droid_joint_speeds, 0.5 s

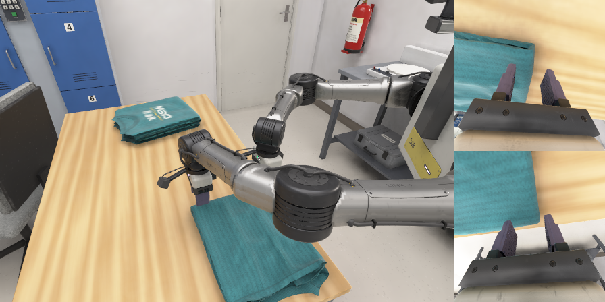R joints 83 12 -90 93 84 -89 46, 489 39 73, 0 0 -100, 58 -81 0, 48. L joints 92 22 -104 63 98 -79 76, 662 159 72, 0 0 -100, 58 -82 0, 44. Torso joints 221. Base. Camera 448 670 622, 21 -79 -58, -97 -26 0

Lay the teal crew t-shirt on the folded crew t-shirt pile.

[-0.05, 0.02, 0.04, -0.04, 0.04, 0.05, -0.07, 0.49, -0.01, -0.07, -0.03, -0.11, 0.00, -0.10, -0.04, 0.50, 0.000, 0.000, 0.000, 0.000]
